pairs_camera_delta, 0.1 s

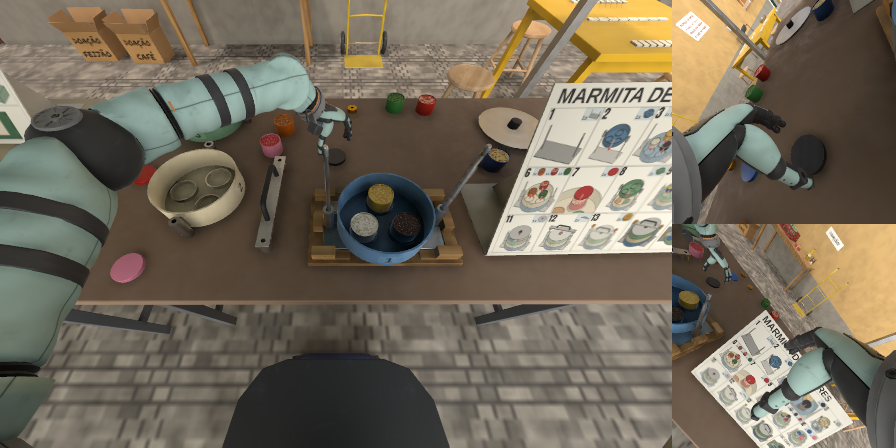R 410 -105 175, 0 51 86, -17 -85 50, 81, tips 13 -10 103, 18 89 104, 3 90 105. L -3 -204 568, 1 50 86, -77 56 -32, 76, tips 13 5 104, 18 -83 105, 4 -83 105. Base. Head 0 43. Camera 436, 0 -51 -86

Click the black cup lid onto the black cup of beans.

R: position x=+0 y=+0 z=+0 thumb thumb_x=+0 thumb_y=+0 thumb_z=+0 index index_x=+0 index_y=+0 index_z=+0 middle middle_x=+0 middle_y=+0 middle_z=+0 | L: position x=+0 y=+1 z=+3 grip=-5 thumb thumb_x=+0 thumb_y=-6 thumb_z=+1 index index_x=+0 index_y=+2 index_z=+1 middle middle_x=+0 middle_y=+1 middle_z=+0 | base forward=+0 left=+0 turn_left=+0.0
